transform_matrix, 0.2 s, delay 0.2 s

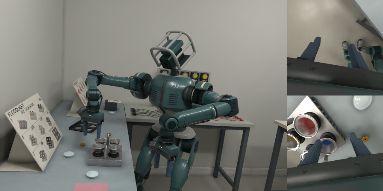R 521 -197 116, 0 2 -100, 20 -98 -1, 66. L 545 229 87, 0 -1 -100, -39 -92 1, 66. Base. Camera 1360 589 574, -84 -50 -20, -52 85 9
right matrix: 0.979 0.203 0.001 0.521 0.203 -0.979 0.015 -0.197 0.004 -0.015 -1.000 0.116; gripper: 0.066
left matrix: 0.922 -0.386 -0.004 0.545 -0.386 -0.922 -0.012 0.229 0.001 0.013 -1.000 0.087; gripper: 0.066
base: 0.000 0.000 0.000

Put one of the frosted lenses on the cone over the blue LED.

right matrix: 0.979 0.203 0.006 0.583 0.203 -0.979 0.013 -0.260 0.008 -0.012 -1.000 0.096
left matrix: 0.922 -0.386 -0.004 0.545 -0.386 -0.922 -0.012 0.229 0.001 0.012 -1.000 0.087
